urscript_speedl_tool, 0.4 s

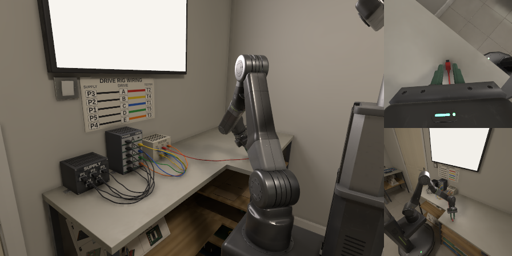R 333 427 1115, 49 87 8, 18 -1 -98, 23. Base. Camera 459, 0 25 97, 100 -2 0

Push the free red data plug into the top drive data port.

speedl(in_tool([-0.011, 0.000, 0.034, 0.03, 0.01, -0.02]), a=5)
rq_move(202)
set_base([0.000, 0.000, 0.000])
